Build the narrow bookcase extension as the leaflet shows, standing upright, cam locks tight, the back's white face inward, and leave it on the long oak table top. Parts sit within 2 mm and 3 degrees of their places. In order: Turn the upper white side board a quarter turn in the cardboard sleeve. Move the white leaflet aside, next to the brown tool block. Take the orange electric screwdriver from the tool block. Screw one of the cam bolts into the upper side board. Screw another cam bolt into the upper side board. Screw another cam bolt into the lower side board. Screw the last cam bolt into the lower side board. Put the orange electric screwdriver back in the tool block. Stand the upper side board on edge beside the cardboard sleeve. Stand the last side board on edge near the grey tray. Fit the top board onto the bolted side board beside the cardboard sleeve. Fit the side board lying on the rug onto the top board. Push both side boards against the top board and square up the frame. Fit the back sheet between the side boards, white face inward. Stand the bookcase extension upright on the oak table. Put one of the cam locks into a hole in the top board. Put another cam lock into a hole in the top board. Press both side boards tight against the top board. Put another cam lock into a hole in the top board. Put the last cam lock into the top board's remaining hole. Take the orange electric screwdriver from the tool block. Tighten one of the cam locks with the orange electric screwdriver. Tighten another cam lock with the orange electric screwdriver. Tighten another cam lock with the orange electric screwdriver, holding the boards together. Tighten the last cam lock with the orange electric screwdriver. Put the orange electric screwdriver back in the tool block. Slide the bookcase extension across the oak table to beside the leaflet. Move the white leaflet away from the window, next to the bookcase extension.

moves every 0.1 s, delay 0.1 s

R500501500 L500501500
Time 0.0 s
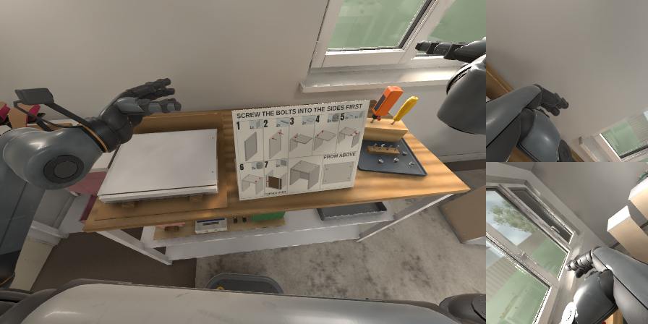C551 R607531347502508600600503498096t517487622i529606624m506607625r482607621e614509223 L462551335590500543543484411096t517513622i529394624m506393625r482393621e390599231 E503551

R500499500 L500499500
R500494500e499492499 L500494500e499492503
R500488500e499485499 L500488500e499485501
R500482500e499480499 L500482499e499480502
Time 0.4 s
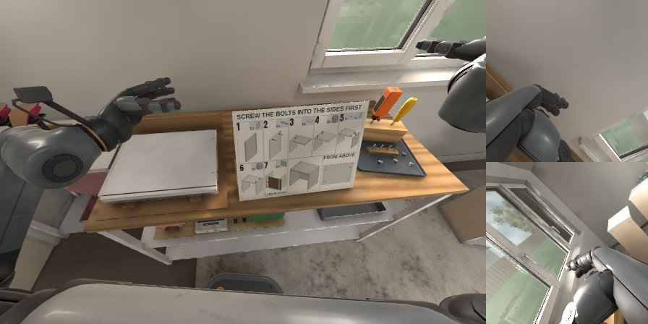C551 R607531347502508600600502498096t517487622i529606624m506607625r482607621e614509223 L462550335590500543543484411096t517513622i529394624m506393625r482393621e390600231 E503551

R500478500e498479498 L500477499e498478506
R500475500e498478497 L500475500e497477507
R500478500e499478498 L499479501e498478504
R500481500e499479499 L499482500e499479502
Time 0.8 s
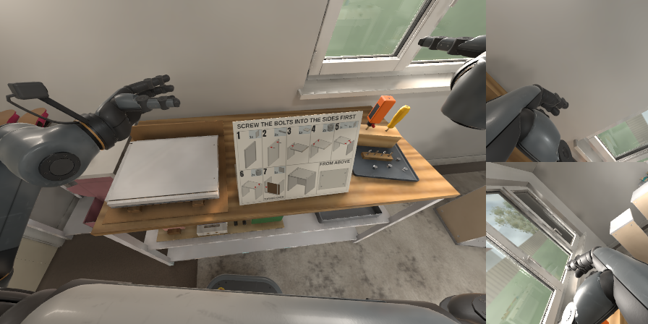C551 R607529347502508600600502498096t517487622i529606624m506607625r482607621e613509223 L462549335590500543542484411096t517513622i529394624m506393625r482393621e389600232 E503551

R500482500e499479499 L500482500e499479502
R500481500e499479499 L500481500e499479503
R500481500e499479499 L500481500e499479503
R500482500e499480499 L500482500e499479502
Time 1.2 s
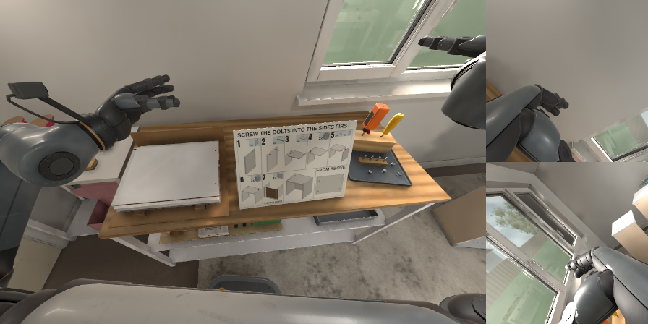C551 R607530347502508600600502498096t517487622i529606624m506607625r482607621e613509223 L462549335590500543543484411096t517513622i529394624m506393625r482393621e389600232 E503551

R500482500e500480499 L500482500e499479502
R500482500e500480499 L500482500e500479502
R500481500e499478499 L500481500e500479502
R500481500e499478499 L500481500e499478502
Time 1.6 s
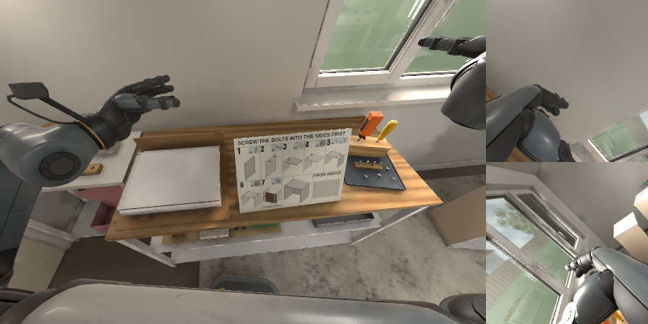C551 R607530347502508600600502498096t517487622i529606624m506607625r482607621e613509223 L462549335590500543543484411096t517513622i529394624m506393625r482393621e389600232 E503551

R500483500e500479499 L500483499e500479500
R500488500e501482501 L500489499e501482497
Re500489500 L500495500e500490499
hold
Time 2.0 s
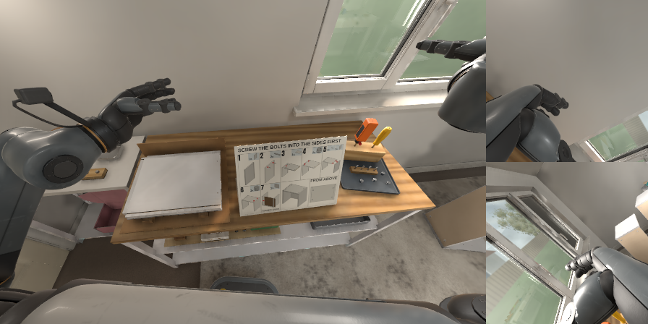C551 R607531347502508600600503498096t517487622i529606624m506607625r482607621e614509223 L462551335590500543543484411096t517513622i529394624m506393625r482393621e390600231 E503551

hold
hold
hold
R500500499
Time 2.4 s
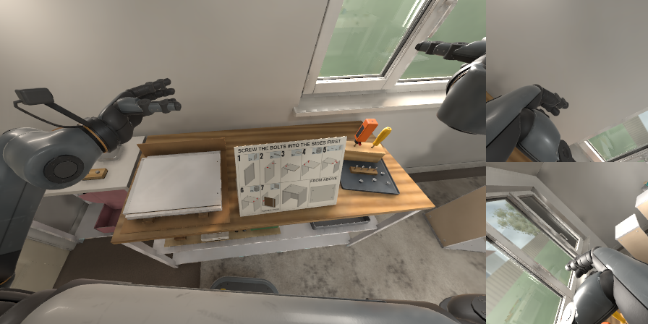C551 R607532347502508600600503498096t517487622i529606624m506607625r482607621e614508223 L462551335590500543543484411096t517513622i529394624m506393625r482393621e390599231 E503551

B498500504
B493500513
B488500525
R498500498 L498501497 B483499536
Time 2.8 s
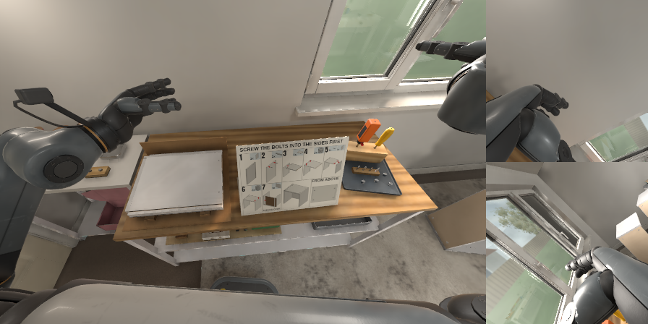C551 R607532347502509600600503498096t517487622i529606623m506607625r482607621e613508222 L462551335590500543543484411096t517513622i529394624m506393625r482393621e390599232 E503551

R497499498 B477499546
L498500498 B472499554
L499500498 B469498560
R500501499 B466498568
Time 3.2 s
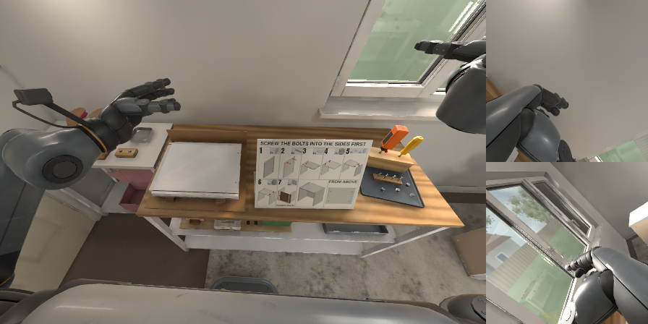C551 R607531347502508600600502498096t517487622i529606623m506607625r482607621e614509222 L462551335590500543542484411096t517513622i529394624m506393625r482393621e391599235 E503551

B463497573
B461497575
B460497578
B459497577
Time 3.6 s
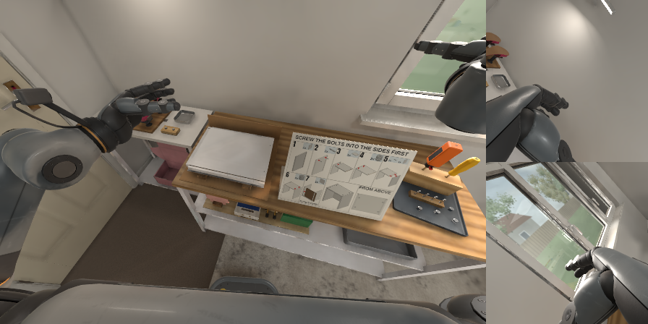C551 R607532347502508600600502498096t517487622i529606623m506607625r482607621e615509222 L462551335590500543542484411096t517513622i529394624m506393625r482393621e391599236 E503551

L500501499 B460497578
B461497576
B463497572
L501501501 B465497566
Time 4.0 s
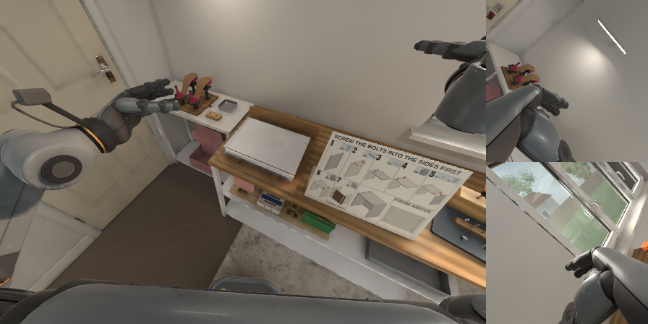C551 R607531347502508600600502498096t517487622i529606623m506607625r482607621e615509223 L461551335590500543543484411096t517513622i529394623m506393625r482393621e391599236 E503551

B469498559
B473498551
R502502501 B477499542
L502502502 B482499534
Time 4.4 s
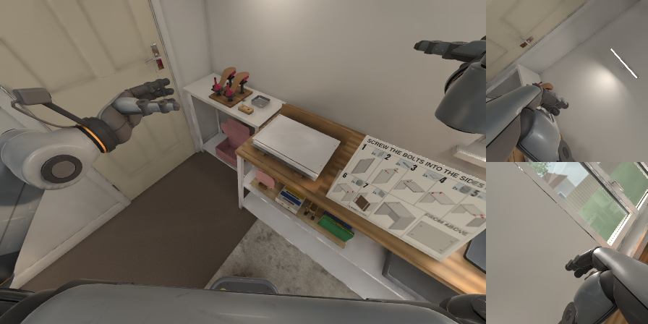C551 R607531347502508600600502498096t517487622i529606623m506607625r482607621e615509224 L462551335590500543543484411096t517513622i529394623m506393625r482393621e391599234 E503551

B488499524
R501502501 B493499515
R502502501 L501501502 B499499507
B508499507
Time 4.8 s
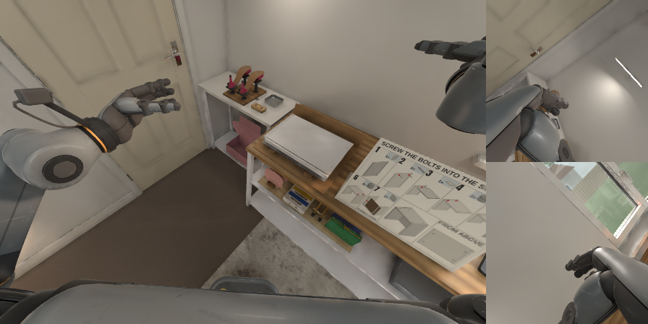C551 R607531347502508600600502498096t517487622i529606623m506607625r482607621e614509224 L462551335590500543543484411096t517513622i529394623m506393625r482393621e390599231 E503551

B518500516
B529500528
R498503506 L499504505 B539501538
B548502544
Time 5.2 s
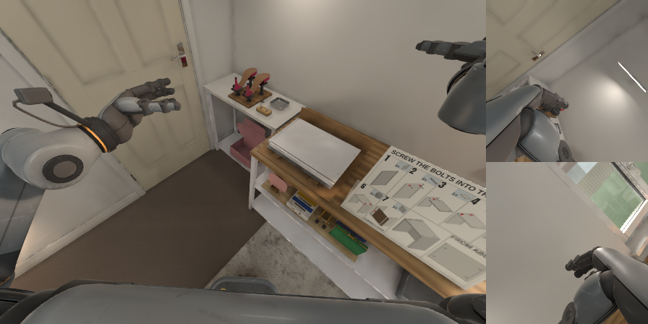C551 R607531347502508600600503498096t517487622i529606623m506607625r482607621e613508221 L462550335590500543543485411096t517513622i529394623m506393625r482393621e390599231 E503551

R498503505 B554502549
R499502503 B560503552
L499501500 B564504556
B567504558
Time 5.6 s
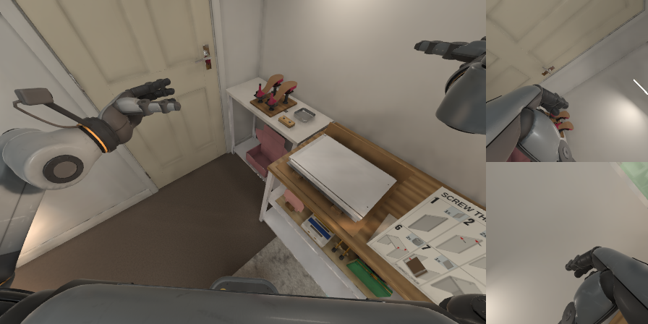C551 R607531347502508600600503498096t517487622i529606623m506607625r482607621e614509218 L462551335590500543543484411096t517513622i529394623m506393625r482393621e390599230 E503551

B567504556
L498502501 B566504554
B563504552
B558504547
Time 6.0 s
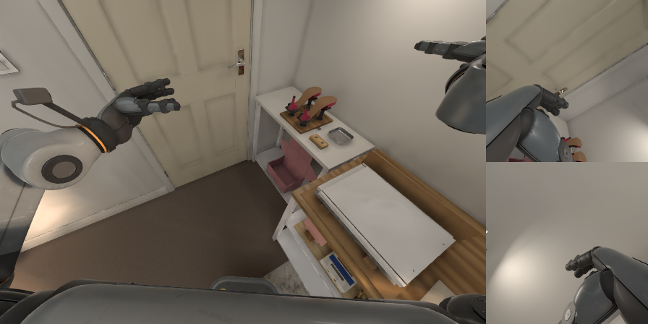C551 R607532347502509600600502498096t517487622i529606623m506607625r482607621e615509216 L462551334590500543543484411096t517513622i529394623m506393625r482393621e391599228 E503551

B552503541
B545503534
L513493486 B535502525
R509496482 B525502517
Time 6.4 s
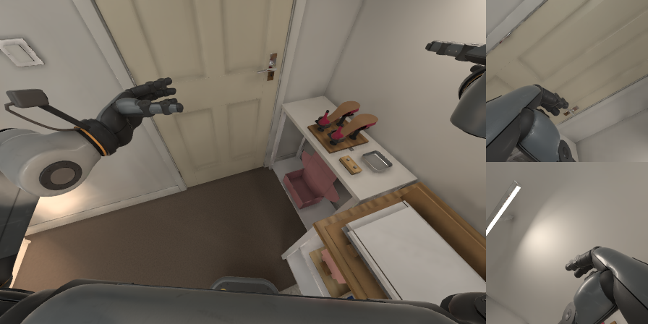C552 R610532343502509600600503497096t517487622i529606623m506607625r482607621e613504208 L465551330590500543542484411096t517513622i529394623m506393625r482393621e394598222 E503551

R496494486 B515501508
R485493494 L485502497
B500501498
B500501490
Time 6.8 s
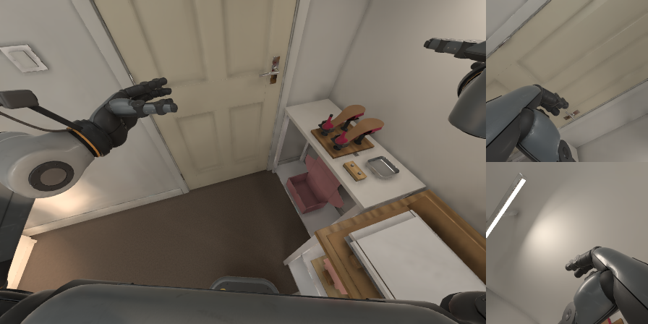C552 R607530342502508600600502498096t517487622i529606623m506607625r482607621e611504212 L462550330590500543543484411096t517513622i529394623m506393625r482393621e392598222 E503551

R509501493 B501501479
R509502495 B503501468
B504501459
L495502499 B506501451
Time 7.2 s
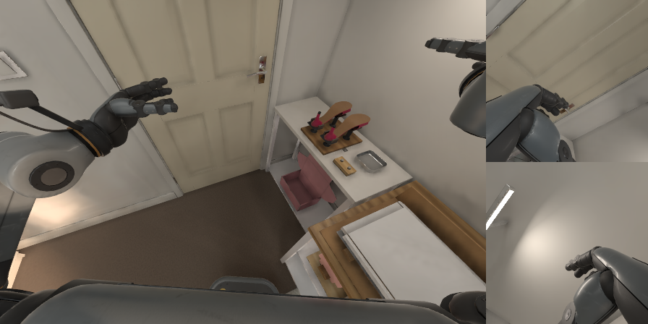C552 R607531342502508600600503498096t517487622i529606623m506607625r482607621e608504214 L462549330590500543543484411096t517513622i529394623m506393625r482393621e389598221 E503551

L496501498 B508501442
R502500496 L501500498 B509501434
B510501427
B510501423
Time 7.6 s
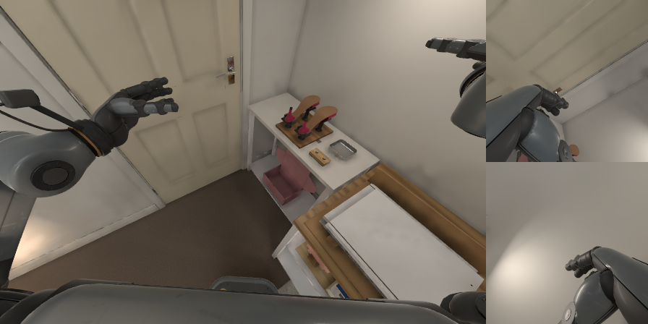C552 R607530342502508600600503498096t517487622i529606623m506607625r482607621e609504215 L462550330590500543543484411096t517513622i529394623m506393625r482393621e390598220 E503551

R500500496 B510501419
R498499495500500499500 B510500416
B511500414
B509500407
